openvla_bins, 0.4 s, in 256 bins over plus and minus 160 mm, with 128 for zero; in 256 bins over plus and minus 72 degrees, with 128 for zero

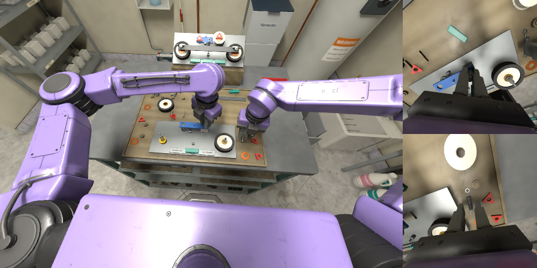R 171 3 566, 0 49 87, 97 20 -11, 25. L 17 -41 557, 0 48 88, 72 61 -34, 13. Base. Head 4 61. Camera 545, 0 -48 -88

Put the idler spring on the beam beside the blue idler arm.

128 134 140 128 128 128 68 128 135 141 128 128 128 1 128 128 128 128 128
